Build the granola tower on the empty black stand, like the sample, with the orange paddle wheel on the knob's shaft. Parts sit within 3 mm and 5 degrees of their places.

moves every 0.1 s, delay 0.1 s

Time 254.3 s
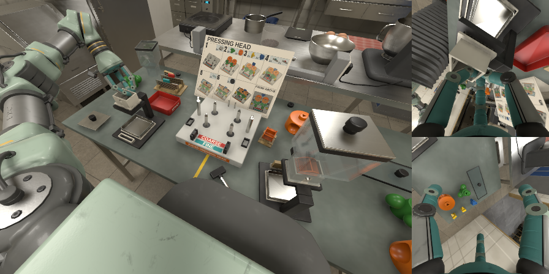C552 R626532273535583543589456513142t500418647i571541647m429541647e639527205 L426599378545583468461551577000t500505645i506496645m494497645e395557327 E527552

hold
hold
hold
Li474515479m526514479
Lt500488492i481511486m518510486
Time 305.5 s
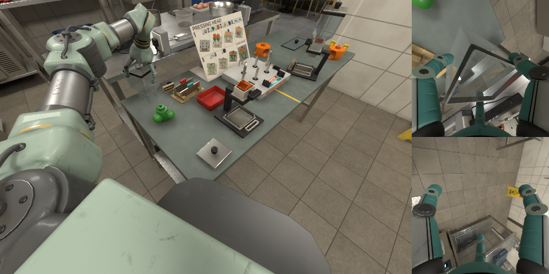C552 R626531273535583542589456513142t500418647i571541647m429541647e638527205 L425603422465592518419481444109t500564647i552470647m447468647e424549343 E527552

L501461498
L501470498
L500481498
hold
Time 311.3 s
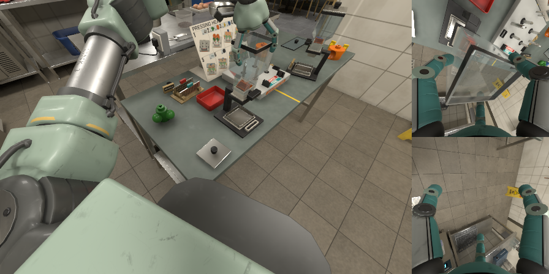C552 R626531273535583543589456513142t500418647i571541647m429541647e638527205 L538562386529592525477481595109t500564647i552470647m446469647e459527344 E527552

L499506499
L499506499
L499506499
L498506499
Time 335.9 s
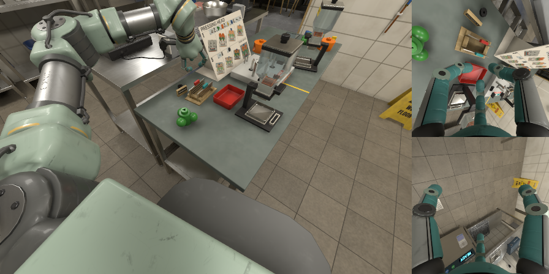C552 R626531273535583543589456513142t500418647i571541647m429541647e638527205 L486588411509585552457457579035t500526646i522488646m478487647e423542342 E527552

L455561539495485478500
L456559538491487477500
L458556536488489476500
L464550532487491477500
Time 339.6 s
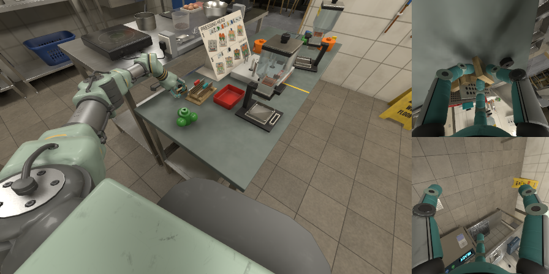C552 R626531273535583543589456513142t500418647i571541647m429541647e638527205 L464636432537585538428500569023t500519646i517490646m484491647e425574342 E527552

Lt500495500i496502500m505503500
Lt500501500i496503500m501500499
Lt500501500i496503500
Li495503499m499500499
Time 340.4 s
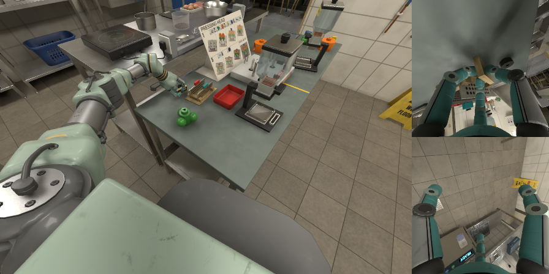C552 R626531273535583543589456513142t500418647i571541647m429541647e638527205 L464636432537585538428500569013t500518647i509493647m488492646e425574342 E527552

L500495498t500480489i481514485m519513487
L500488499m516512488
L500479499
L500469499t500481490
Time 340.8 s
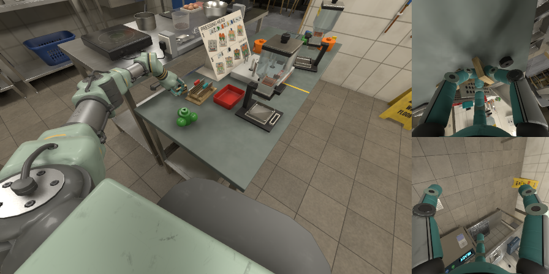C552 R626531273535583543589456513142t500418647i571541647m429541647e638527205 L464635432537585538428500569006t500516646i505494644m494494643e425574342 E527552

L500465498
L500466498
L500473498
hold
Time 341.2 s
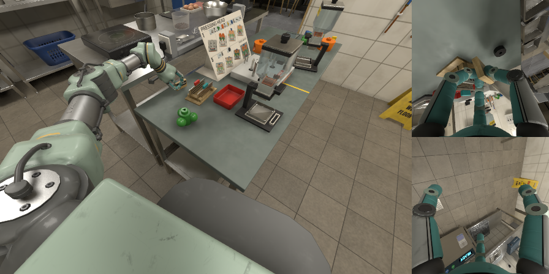C552 R626531273535583543589456513142t500418647i571541647m429541647e638527205 L464625432537585538428500569006t500516646i505494644m494494643e422569342 E527552

hold
hold
Li484514487m515513489
hold
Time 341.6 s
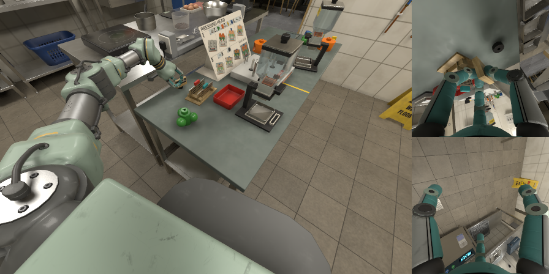C552 R626531273535583543589456513142t500418647i571541647m429541647e638527205 L464623432537585538428500569006t500516646i505494644m494494643e422567342 E527552

L500496498
L503489492500499501500
L507480484500498501500
L514470472500498502500
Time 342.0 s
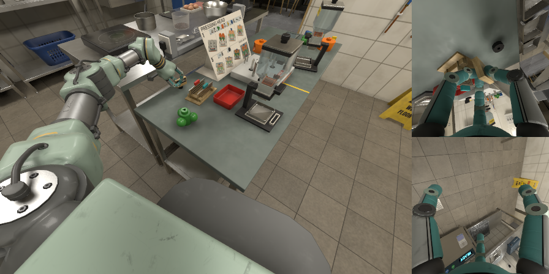C552 R626531273535583543589456513142t500418647i571541647m429541647e638527205 L465622431536585538428500569006t500516646i505494644m494494644e421567342 E527552

L522464461500497502500i485515487m514514488
L532464452
L540467446500497502500
L546474444
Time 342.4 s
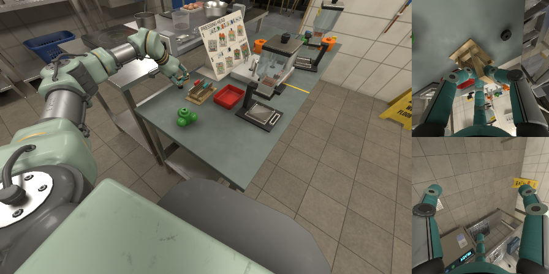C552 R626531273535583543589456513142t500418647i571541647m429541647e638527205 L472611420533585540426498567006t500516646i505494644m494494644e413562339 E527552

L549479444
L551485444500499501500
L553489444e513494507
L554491445501499500500e519493510
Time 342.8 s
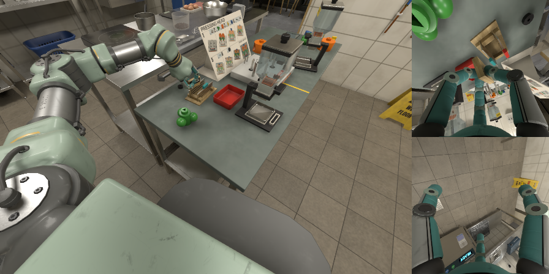C552 R626531273535583543589456513142t500418647i571541647m429541647e638527205 L487605403531586541424497565006t500516646i505494644m494494644e411559338 E527552

L555493446
L556495447
L558496449500500499500
L560497451501500499500
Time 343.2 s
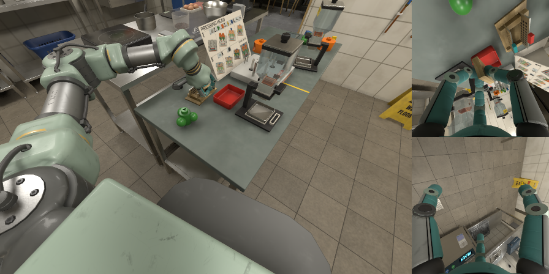C552 R626531273535583543589456513142t500418647i571541647m429541647e638526205 L504603387531586542424496565006t500516646i505494644m494494644e417556341 E527552

L561497453t500480489i486516487m513515488
L562498455501500499500
L564499457e564497513
L565500461501500498500e567497510
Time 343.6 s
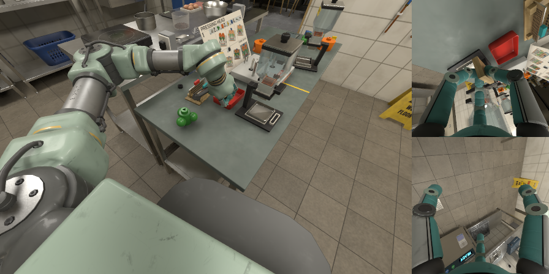C552 R626531273535583543589456513142t500418647i571541647m429541647e638526205 L523603372532585543424496564006t500516646i505494644m494494644e432556346 E527552

L567502464
L569504468
L570506473501500499500
L572509479501499499500e577505492
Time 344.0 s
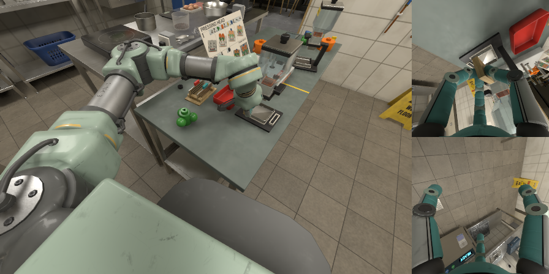C552 R626532273535583543589456513142t500418647i571541647m429541647e638527205 L545604362533584543424497564006t500516646i505494644m494494644e453556349 E527552

L571514487e574501488
L567520501501498499500e567505485
L561527515501498500500e562509482
L550532529502498500500e553516482
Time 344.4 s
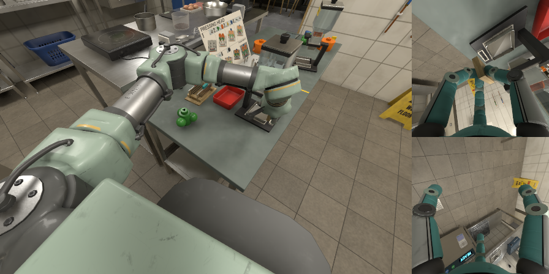C552 R626532273535583543589456513142t500418647i571541647m429541647e638526205 L567609358532584544423496563006t500516646i505494644m494494644e476556346 E527552

L540536538501498501500e543519482
L526536540i487516488m512515489e531524485
L515534537501499500500
L505528530
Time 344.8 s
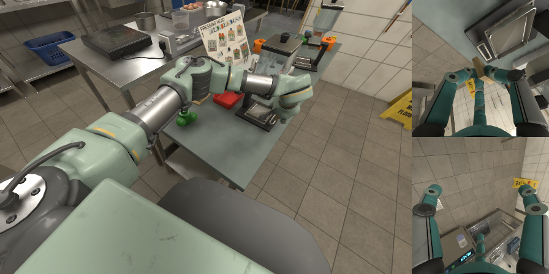C552 R626531273535583543589456513142t500418647i571541647m429541647e637526205 L580620369530584546421495561006t500516646i505494644m494494644e491561341 E527552

L500522524
L498514514
hold
hold
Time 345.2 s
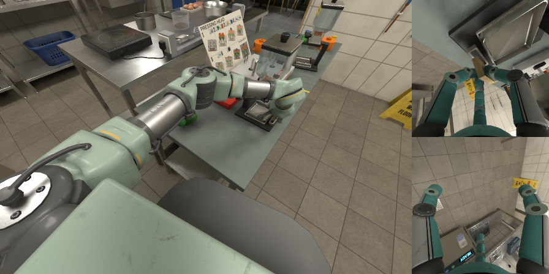C552 R626531273535583543589456513142t500418647i571541647m429541647e637526205 L581627377530583546421494561006t500516646i505494644m494494644e494567339 E527552

L498499500
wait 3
L498498500500499500500
L497498500m511516490
hold
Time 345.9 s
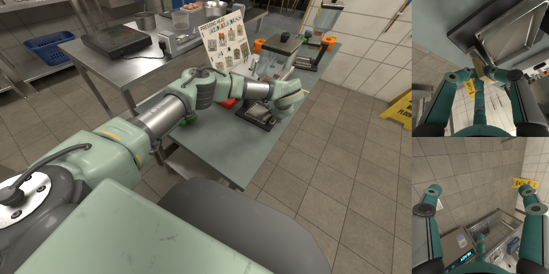C552 R626531273535583543589456513142t500418647i571541647m429541647e637526205 L581628377530583546421494561006t500516646i505494644m494494644e494568339 E527552

hold
hold
hold
L498499499501501499500
L499500497501502499500
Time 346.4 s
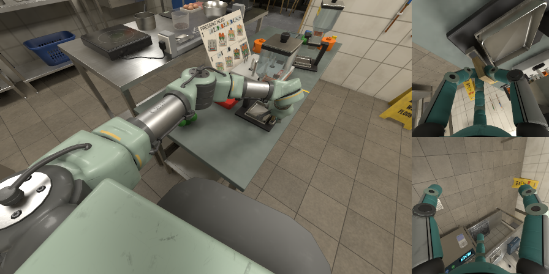C552 R626531273535583543589456513142t500418647i571541647m429541647e637526205 L581628377530583547421494560006t500517646i505494644m494494644e494567339 E527552

L499502497502502498500i488516489
L499504497
L498505498
L498506499
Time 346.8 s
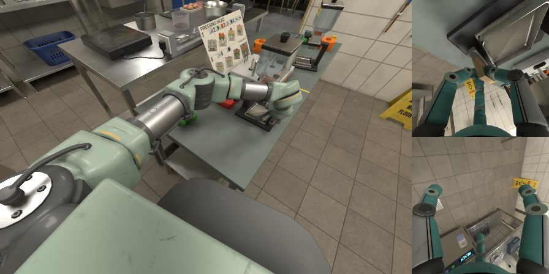C552 R626531273535583543589456513142t500418647i571541647m429541647e637526205 L581628377532582547421494562006t500517646i505494644m494494644e493568339 E527552

L498506499
L499507499
L499507499
L499507499t501479488m510515490
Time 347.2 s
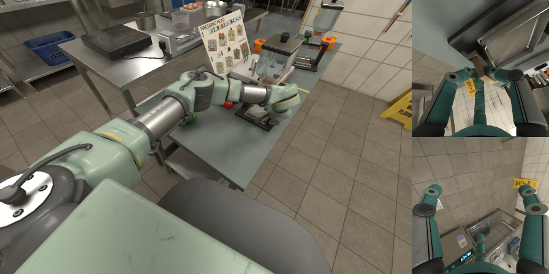C552 R626531273535583543589456513142t500418647i571541647m429541647e637526205 L581631377532582548422495562006t500517646i505494644m494495644e493570339 E527552

L498506500
hold
hold
Lt501480489i488514490m510513490
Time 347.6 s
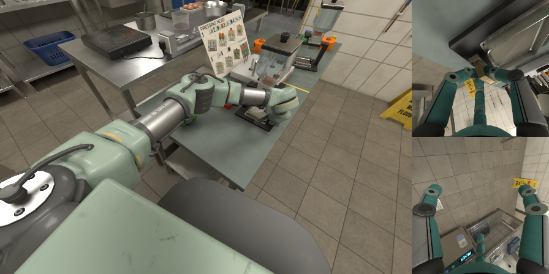C552 R626531273535583543589456513142t500418647i571541647m429541647e637526205 L581633377532582548422495562006t500517646i505495644m494495644e493572339 E527552

L498500499t500490496i494507496m505507496
Lt500501500i501500500m500500501
L498499499t500502500i502499500m499499500
L498499499t500503500i503499500m498499500
L498498498t500503500i503499500m497499500
L497497498t500505500i510496501m491496501
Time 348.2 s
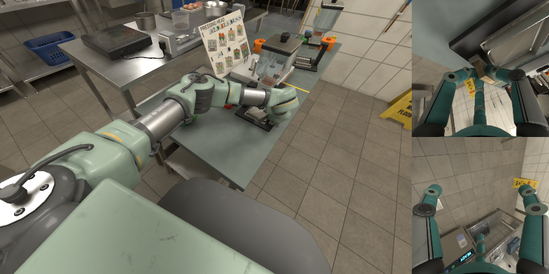C552 R626531273535583543589456513142t500418647i571541647m429541647e637526205 L581633377532582548422495562011t500520647i507493645m492493644e493572339 E527552

L496491495i511496502m490496502
L494485492t500501500
L493476485m495498501
L494470479
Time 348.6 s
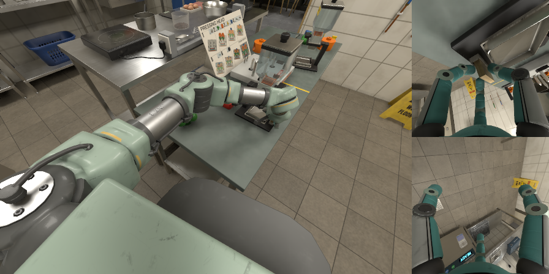C552 R626531273535583543589456513142t500418647i571541647m429541647e637526205 L580632375532582548422495562026t500524647i517489646m483490646e492570339 E527552

L499466470i502500500
L506464462
L509465460i501500500
L509466462
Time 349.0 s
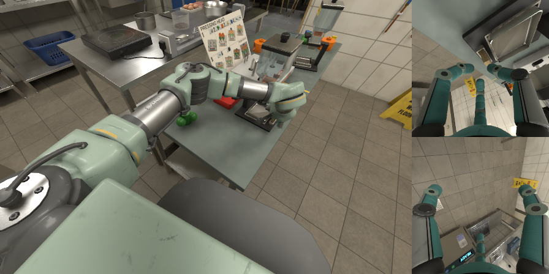C552 R626531273535583543589456513142t500418647i571541647m429541647e638526205 L580622368532582548422495562029t500523647i519489646m481489646e491564341 E527552

L506471469
L503476475
L501483484
L500490491
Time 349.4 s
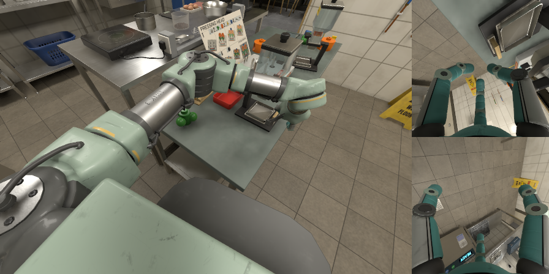C552 R626531273535583543589456513142t500418647i571541647m429541647e637526205 L582613357532582548422494562029t500523647i519489646m481489646e494557340 E527552

hold
hold
hold
hold
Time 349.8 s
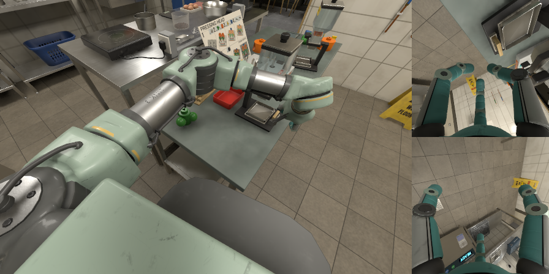C552 R626531273535583543589456513142t500418647i571541647m429541647e637526205 L583611355532582548422495562029t500523647i519489646m481489646e495555339 E527552

L496488498499501500500
L493475497498502499500
L488457495497502498500
L485443493497503496500
L482431491496504496500
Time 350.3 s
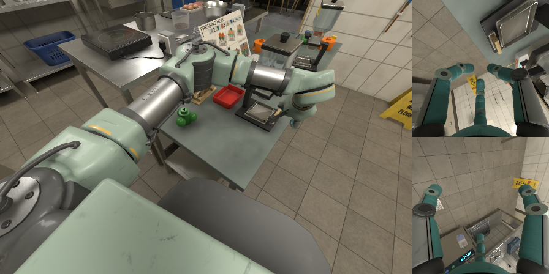C552 R626531273535583543589456513142t500418647i571541647m429541647e637526205 L581605354533582546422496563029t500523647i519489646m481489646e492552340 E527552

L481423490496504495500e475457505
L481422490496504495500e476454502
L482424489496504495500e477458500
L483432491496504496500
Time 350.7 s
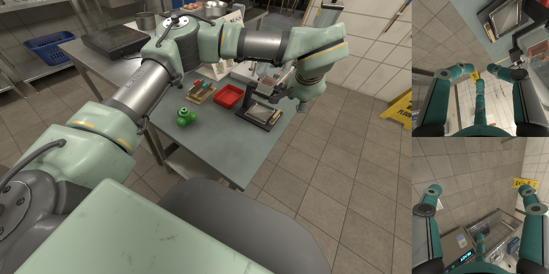C552 R626531273535583543589456513142t500418647i571541647m429541647e638526205 L576584351539582541425502566029t500523647i519489646m481489646e485539342 E527552

L485441492496504497500
L487452494497503498500
L490463495498502498500
L493476496
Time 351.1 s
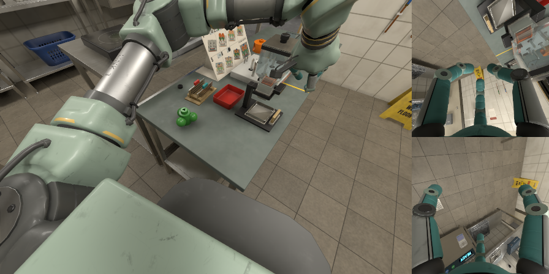C552 R626531273535583543589456513142t500418647i571541647m429541647e638526205 L572564349544582536428508569029t500523647i519489646m481489646e479529342 E527552

hold
hold
hold
hold
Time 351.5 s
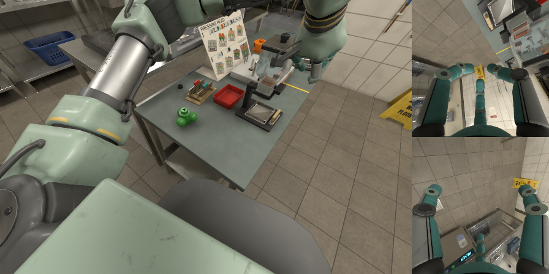C552 R626531273535583543589456513142t500418647i571541647m429541647e638526205 L571558348545582535429509569029t500523647i519489646m481489646e477526341 E527552

Rt500508500i493496500m507496500 L488497501500499500500
Rt500512500i490494500m510494500 L477494501500497500500
Rt500511500i490494500m510494500 L461489503499494501500
Rt500509499i491495499m509495499 L448486503499492501500
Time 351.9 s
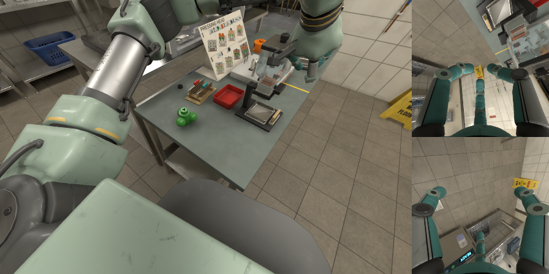C552 R626531273535583543589456513129t500427647i563536647m437536647e637526205 L567558348544582536428509568029t500523647i519489646m481489646e475525341 E527552

Rt500506500i491495500m509495500 L437483504499490501500
Rt500505500i491495500m510495500 L430482504499488501500
Rt500505500i490494500m510494500 L425481504499487501500
Rt500507500i490494500m510494500 L424481504499487502500
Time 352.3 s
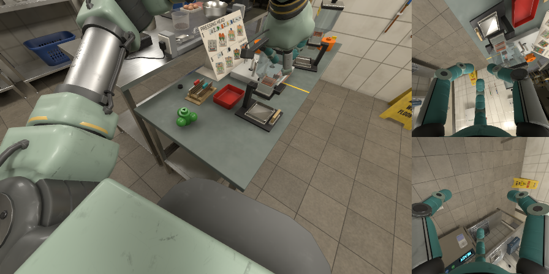C552 R626531273535583543589456513108t500435647i552530647m448530647e638526205 L549553350539583539421509560029t500523647i519489646m481489646e461522343 E527552

Rt500508500i492495500m504498500 L423480505499487502500
Rt500508500i496498500m504498500 L423481505499487502500
Rt500508500i497499500m503498500 L423480505499487501500
Rt500499500i496498500m504497500 L423481505500487501500
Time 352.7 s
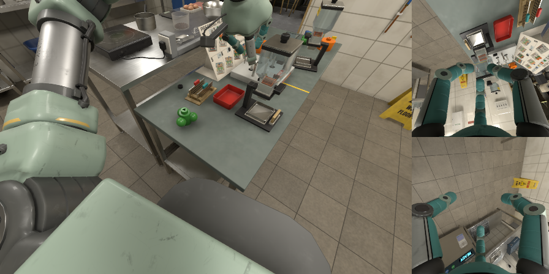C552 R626531273535583543589456513090t500445647i544525647m455526647e638527205 L525547352532584544413508548029t500523647i519489646m481489646e442518341 E527552

Rt500510500i481489497m519489497 L423481505500488501500
Rt500503500i500499500m501500500 L423481504500488501500
Rt500504500i504502500 L423481504500487501500
Rt500500499i509505501m492505501 L424481504500487501500
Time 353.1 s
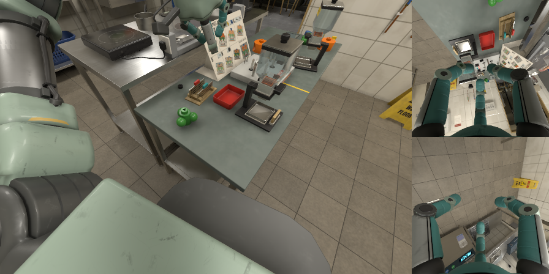C552 R626531273535583543589456513071t500451647i535520646m464521646e638527205 L501541353526584548407508536029t500523647i519489646m481489646e423517335 E527552

Rm495502500 L426481505500487501500
Rm498501500 L429481504501488501500
Ri501501500 L435483504501489501500
Rt500499501 L442485503501490500500
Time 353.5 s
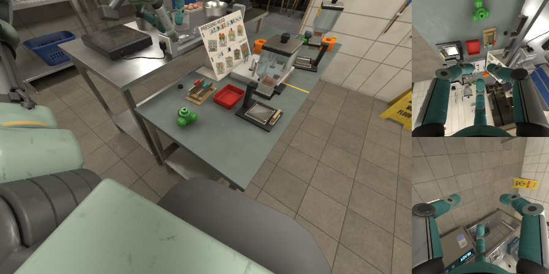C552 R626531273535583543589456513081t500451646i542524647m458525647e638527205 L478536355519584551403507523029t500523647i519489646m481489646e406518326 E527552

L452488503501492500500
L462490502501493500500
L475493501
hold
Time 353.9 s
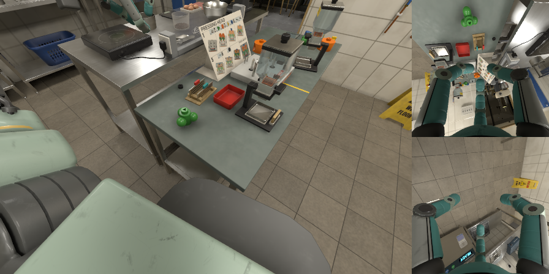C552 R626531273535583543589456513083t500450647i543525647m457525647e639527206 L463532357514583553401507515029t500523647i519489646m481489646e396520319 E527552

hold
hold
hold
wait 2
L500499498
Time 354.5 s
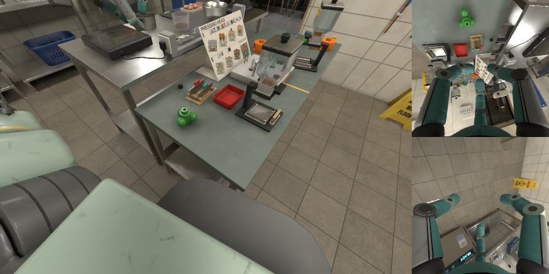C552 R626531273535583543589456513083t500450647i543525647m457525647e638527206 L461532357513583554401507513029t500523647i519489646m481489646e395521318 E527552

L501499498
hold
hold
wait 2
B502497499
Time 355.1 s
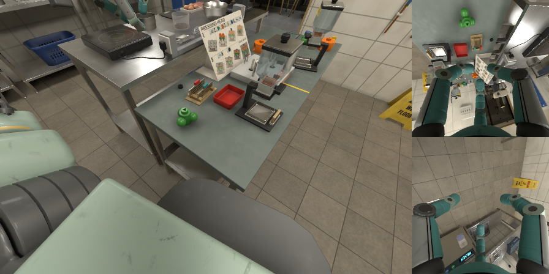C552 R626531273535583543589456513083t500450647i543525647m457525647e638527206 L461532357513583554401507513029t500523647i519489646m481489646e395521318 E527552

B507489496
B515477492
B524465487
B530456483
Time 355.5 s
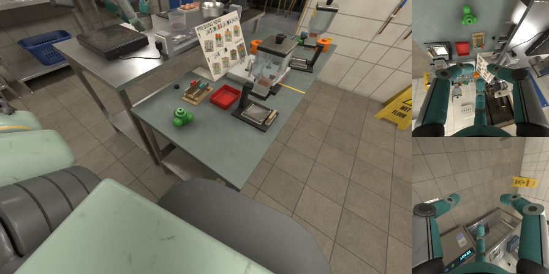C552 R627530274536583543588455513083t500450647i543525647m457525647e639527206 L462532357514583554401508514029t500523647i519489646m481489646e396521318 E527552

B535449481
B536445480
B536445480
B533449481
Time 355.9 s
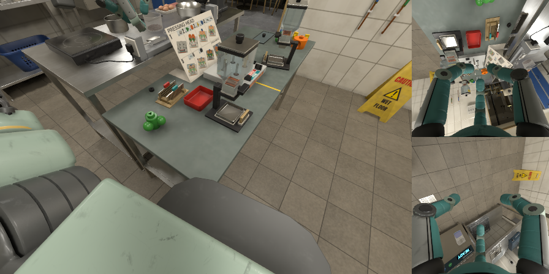C552 R626532273535584542589456513083t500450647i543525647m457525647e635527206 L461532357513583554401507513029t500523647i519489646m481489646e391520317 E527552

B530456484
L496499498500500500500 B524465487
B516477491
B507489495
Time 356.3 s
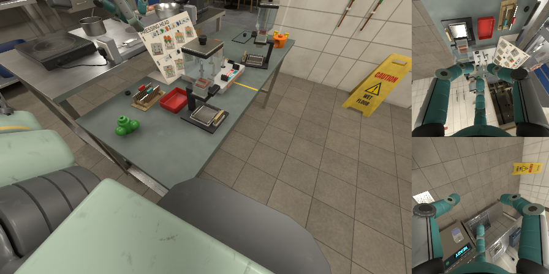C552 R626532273535584543589456513083t500450647i543525647m457525647e635526206 L461532356513583554401506513029t500523647i519489646m481489646e391521317 E527552

L493499499
hold
hold
hold
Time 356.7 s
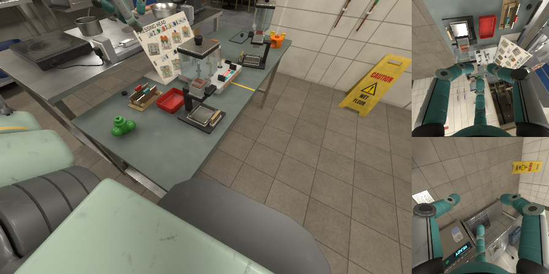C552 R625531273536583543589455513083t500450647i543525647m457525647e639526206 L460532356513583554401507513029t500523647i519489646m481489646e395521318 E527552

hold
hold
hold
hold
